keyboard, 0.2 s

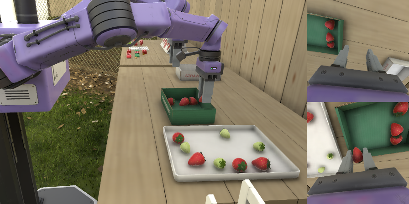R 176 279 740, 0 100 -1, -13 1 99, 30. L 93 222 984, 0 100 0, -13 0 99, 50. Camera 364, 1 38 93, 100 -3 0

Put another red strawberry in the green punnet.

R> a13 f2 w41 x1
